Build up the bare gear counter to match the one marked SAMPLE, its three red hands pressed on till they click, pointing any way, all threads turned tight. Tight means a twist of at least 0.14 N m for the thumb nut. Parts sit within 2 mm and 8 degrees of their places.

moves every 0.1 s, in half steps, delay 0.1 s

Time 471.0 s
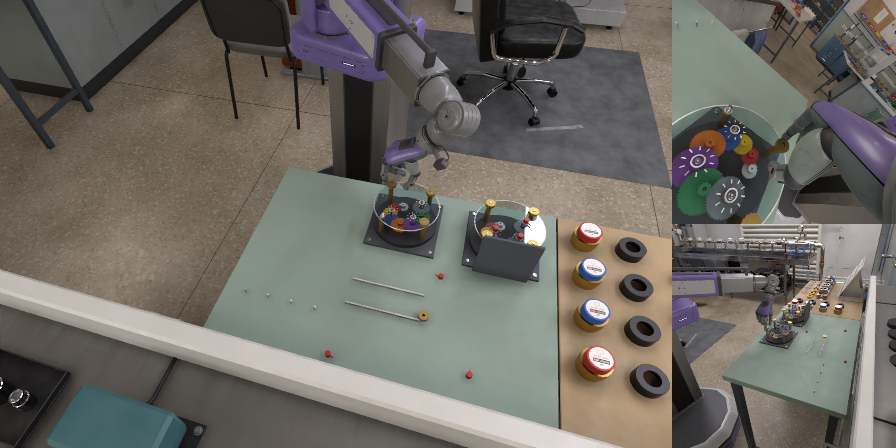C550 R526691439500600500405500530018t515523622i514576623m507536587r491532578l482532570e543638457

R506498511i501494500
R508500509
R510500506i501494499
R512498505i501493499
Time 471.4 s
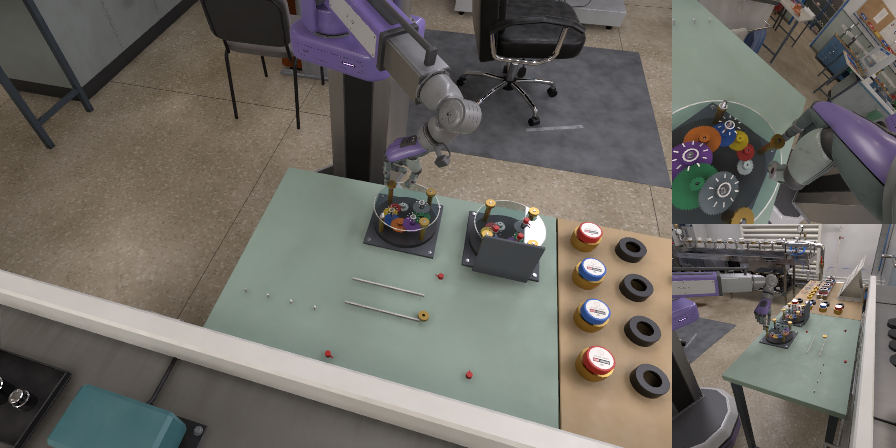C550 R527691441500600500405500530017t515523622i515575623m507536587r491532578l482532570e543638459

R511498502i501492499
R511498499i501491499
R514498496i501490499
R512498492
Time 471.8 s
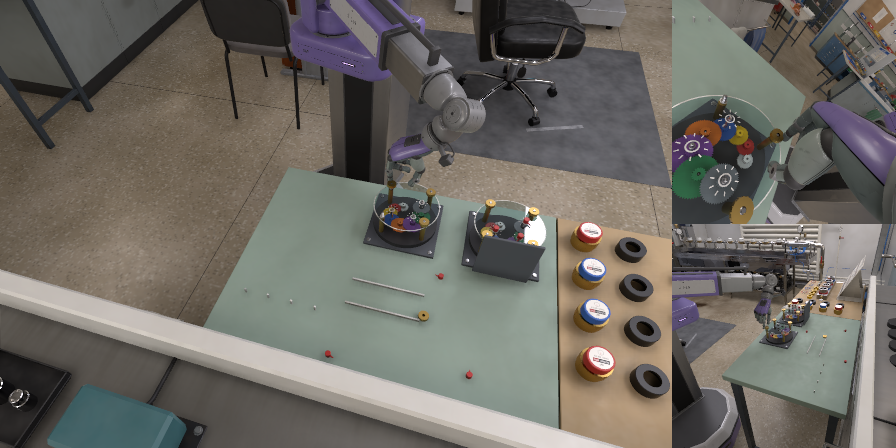C550 R529691442500600500405500530017t515523622i514574623m507537587r491532578l482532570e545638460

R509498489i502490499
R505500486i502491499
R502500486i501495500
R498498485i501498500
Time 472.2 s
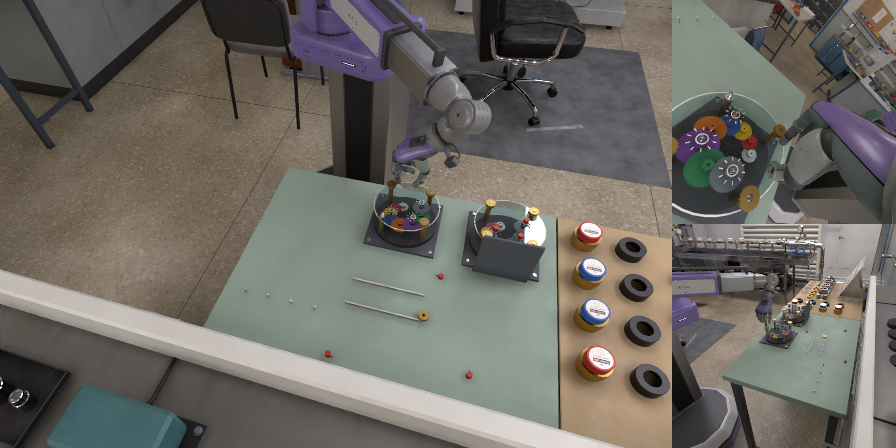C550 R532691440500600500405500530012t515524622i516565622m507537587r491532578l482532570e548638458

R498498487i500504501
R496498489i499507501
R494498492i499507501
R489498491i499507501
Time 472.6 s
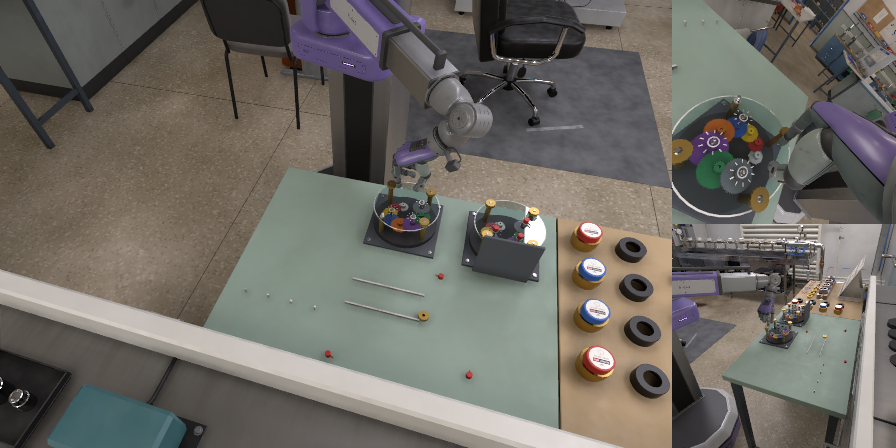C550 R532691437500600500405500530013t515524622i516566623m507537587r491532578l482532570e548638456

R488498492i499508500
R486500495i499509500
R484498497i499510500
R482498500i499512501
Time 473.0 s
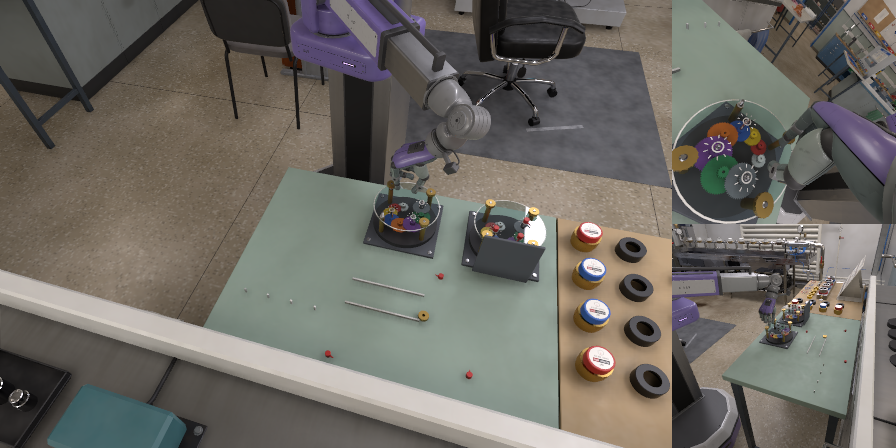C550 R530691436500600500405500530012t515524622i516564622m507537587r491532578l482532570e547638454

R482498503i499515501
R481500507i498517500
R485500511i498518500
R488500516i497518500
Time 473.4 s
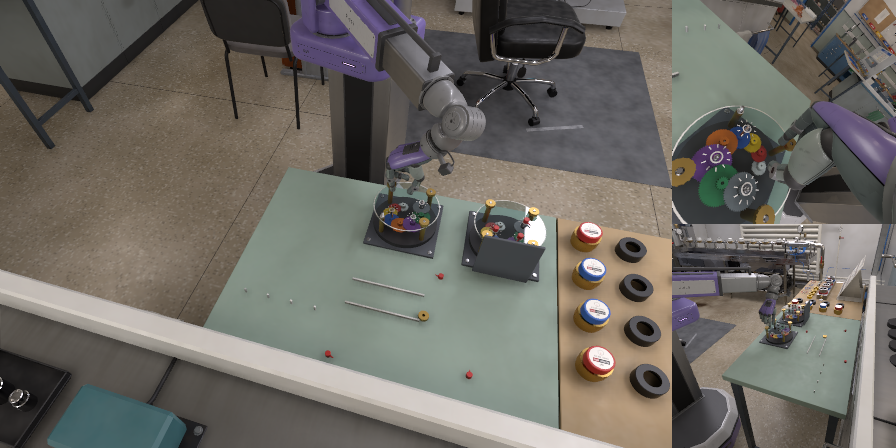C550 R527691435500600500404500530014t515524622i516568623m507537587r491532578l482532570e544638454

R491498516i497511499
R494498513i499499500
R497498513i501491500
R499498513i501490500
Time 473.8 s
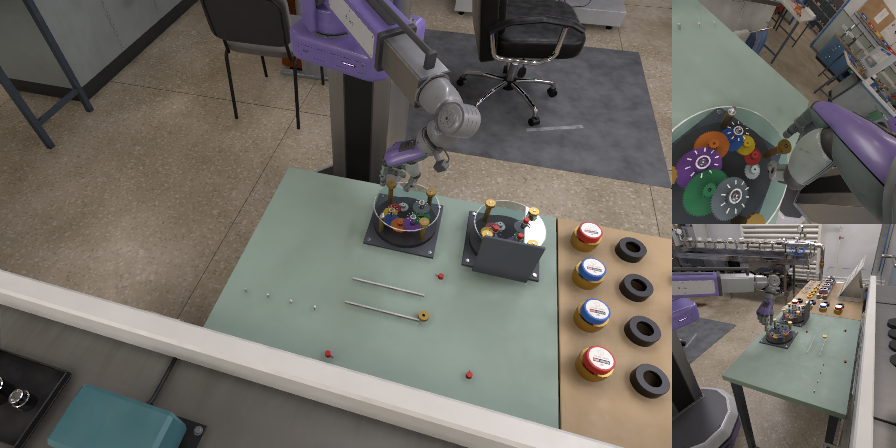C550 R526691438500600500405500530020t515523622i514580623m507536587r491532578l482532570e543638456

R501498514
R505500512i500495500
R508500512i500495500
R508498509i501494500
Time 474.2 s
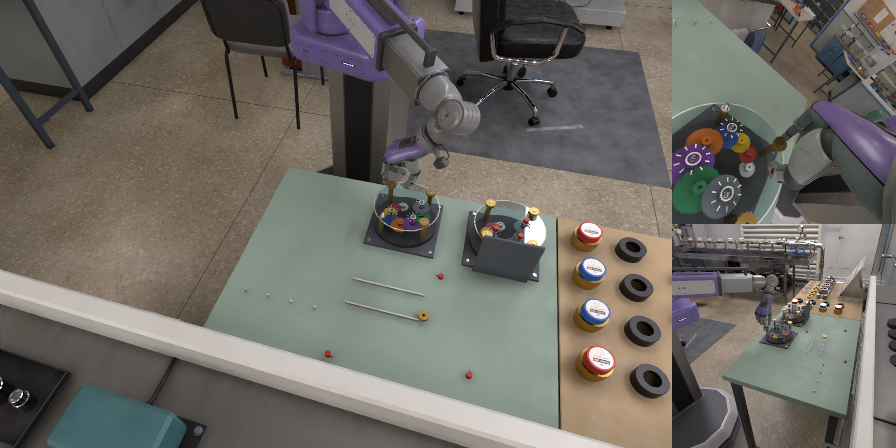C550 R526691441500600500405500530017t515523622i514575623m507536587r491532578l482532570e543638459

R508498507i501493500
R510498506i501492499
R513498503i501491499
R513498501i501491499
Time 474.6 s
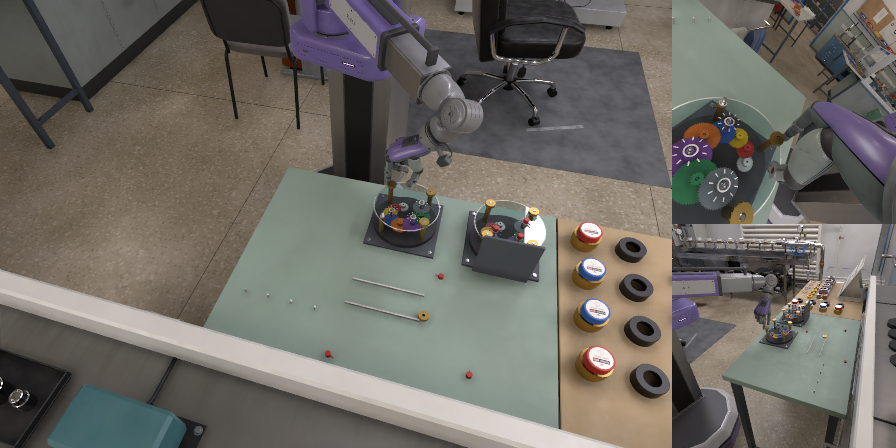C550 R528691442500600500405500530017t515524622i515574623m507537587r491532578l482532570e544638460

R512498495i501491499
R509498492i502491499
R508498488i502491499
R506500487i502492499
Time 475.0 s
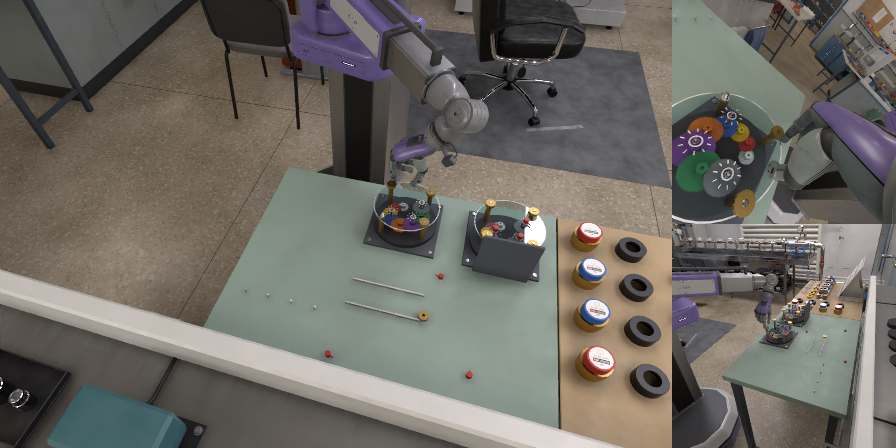C550 R531691442500600500405500530015t515524622i515570623m507537587r491532578l482532570e547638459

R502500486i501496500
R498498485i501499500
R496498486i500502501
R496498489i500505501
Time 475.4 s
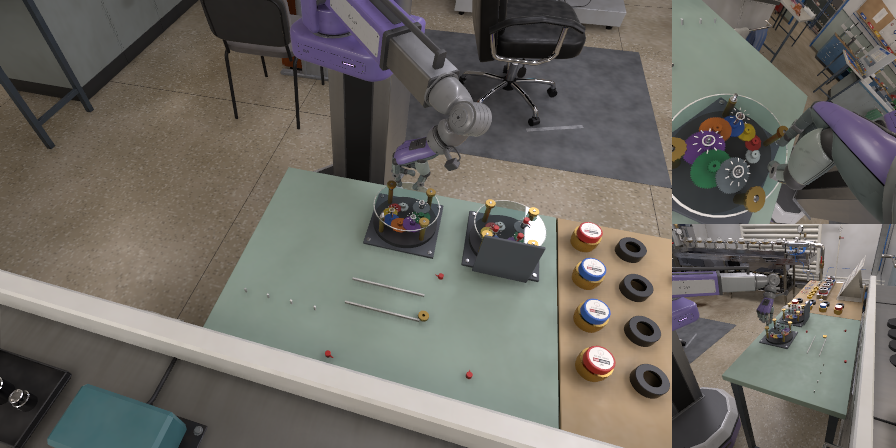C550 R532691439500600500405500530011t515524622i516564622m507537587r491532578l482532570e548638457

R495498490i499505501
R492498491i499506501
R488498492i499507500
R486500495i499508500
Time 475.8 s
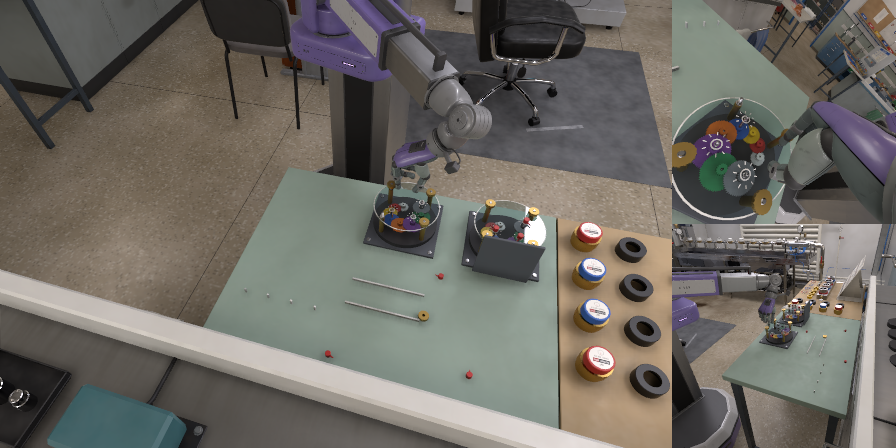C550 R531691436500600500405500530012t515524622i516565623m507537587r491532578l482532570e547638455

R484498497i499509500
R483498498i499511501
R482500503i499514501
R483500507i499516501
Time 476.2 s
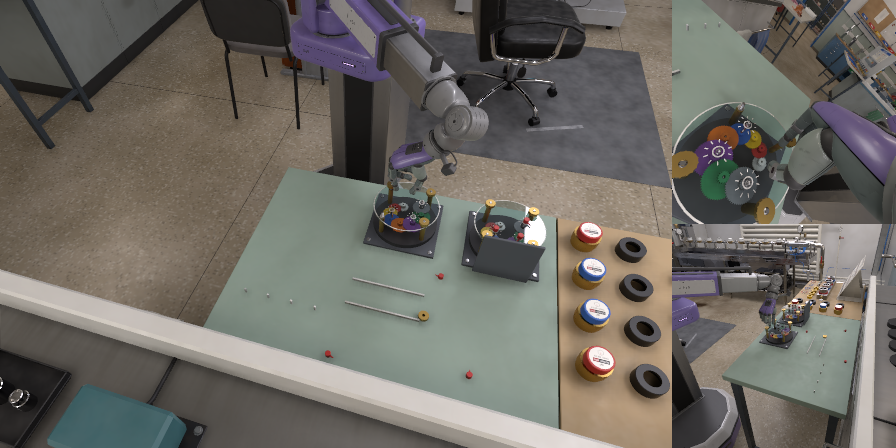C550 R529691435500600500405500530011t515524622i516563622m507537587r491532578l482532570e546638454

R485500511i498516500
R488500516i497517500
R490500518i497513499
R495498514
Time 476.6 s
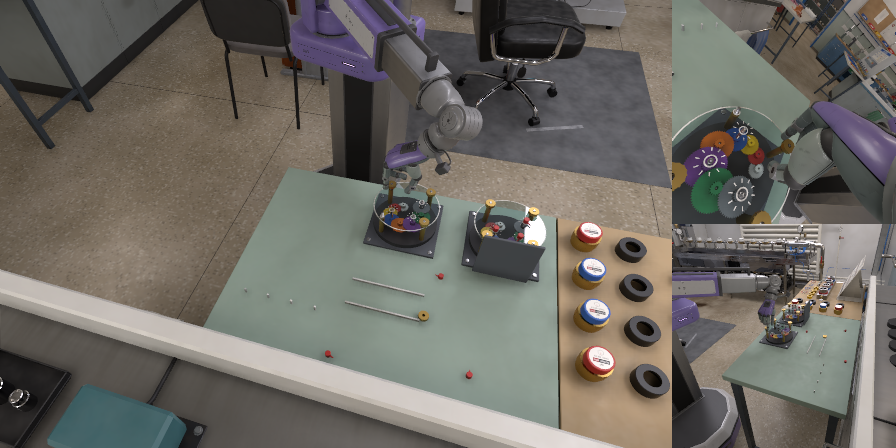C550 R526692437500600500405500530019t515524622i515579623m507537587r491532578l482532570e543638455

R498498511i500494500
R499498513i501491501
R499498513i501491501
R502498513i501494500
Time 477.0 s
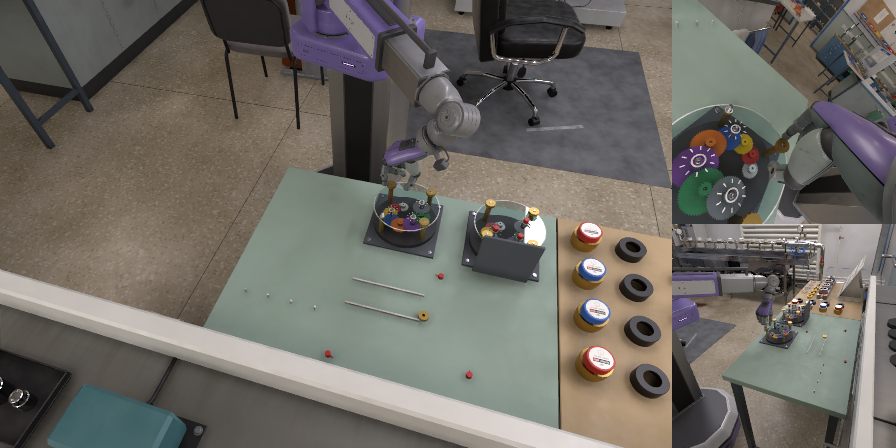C550 R526691439500600500405500530018t515523622i515576623m507536587r491532578l482532570e543638457

R505498512i500494500
R509500511
R509500508i500493499
R512498505i501493499
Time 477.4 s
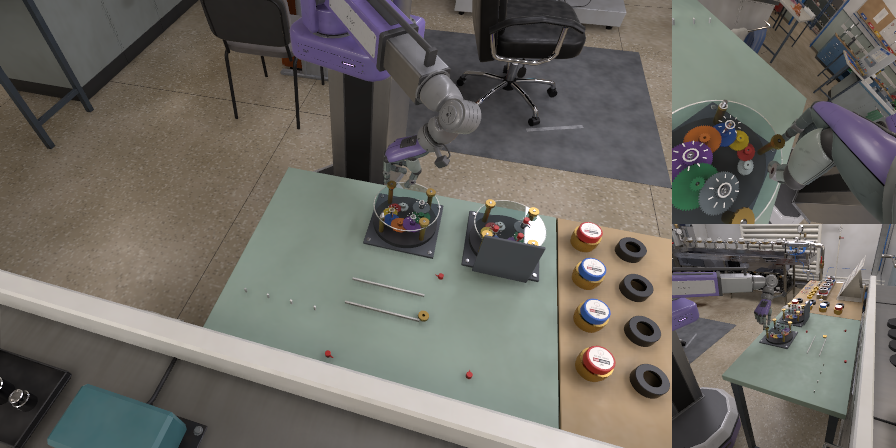C550 R527692441500600500405500530017t515523622i514575623m507536587r491532578l482532570e543638459

R513498503i501492499
R513498501
R511498496i502491499
R511498494
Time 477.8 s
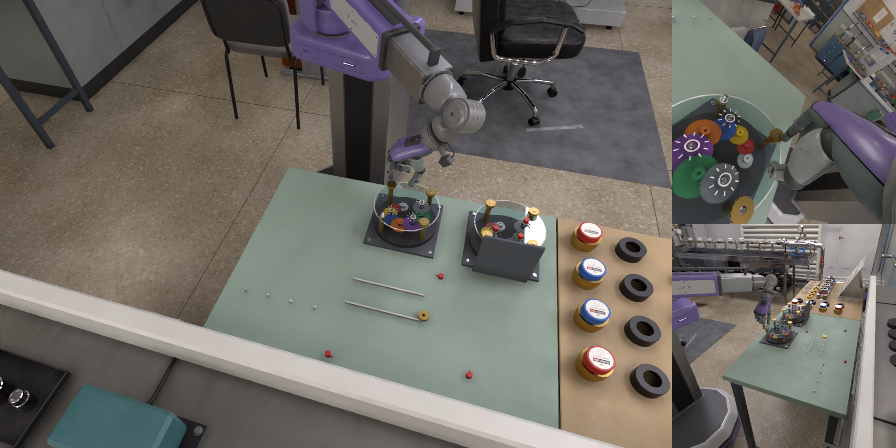C550 R529692442500600500405500530017t515524622i514574623m507537587r491532578l482532570e545639460

R509498489i502491499
R506498487i502492500
R502500489
R499500492
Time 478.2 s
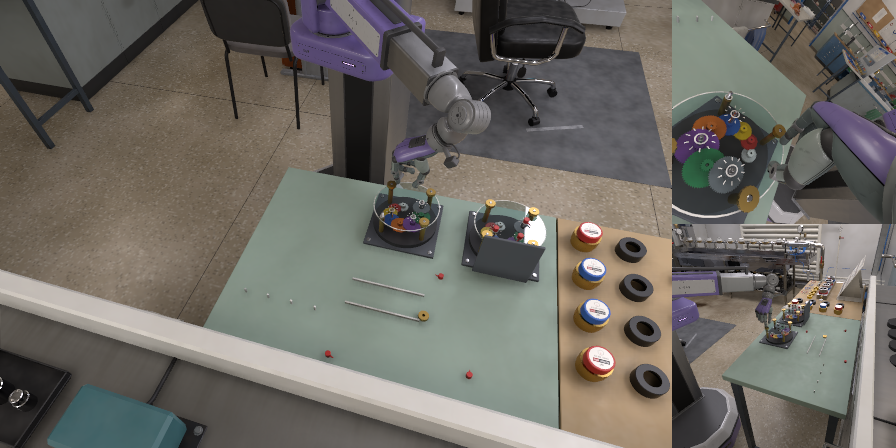C550 R532691441500600500405500530013t515524622i515566622m507537587r491532578l482532570e547638458

Ri501500500
Ri500503500
R497498500i500504500
Ri500506501
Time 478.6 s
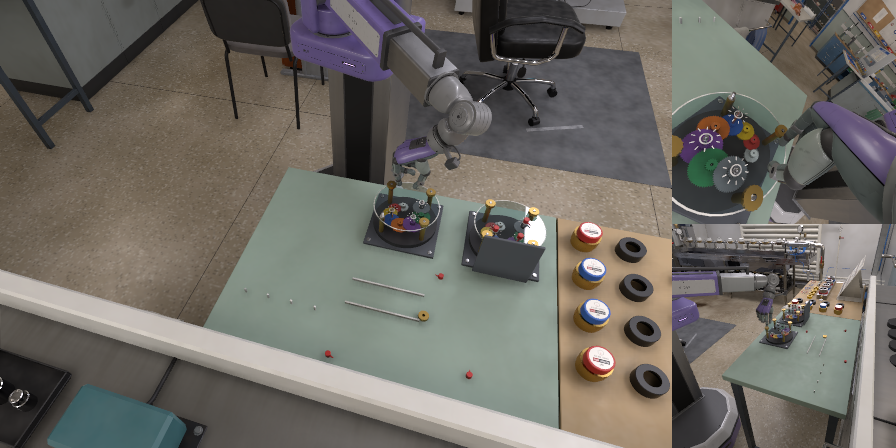C550 R532692440500600500405500530012t515524622i516564622m507537587r491532578l482532570e548639458

R497498495i500507501
R495498490i499508501
R493498486i499509501
R492498488i499510500
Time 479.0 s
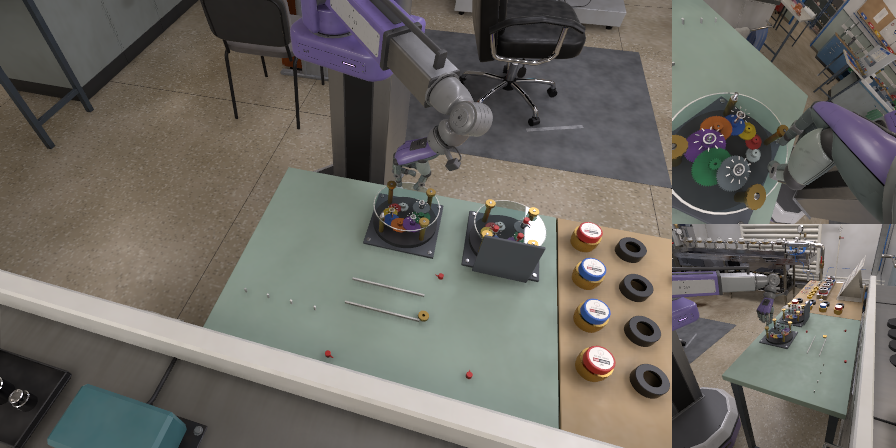C550 R532692439500600500405500530012t515524622i516565623m507537587r491532578l482532570e548638457

R491498489i500511500
R489498491i500511500
R485498492i500512500
R483498495i499512500
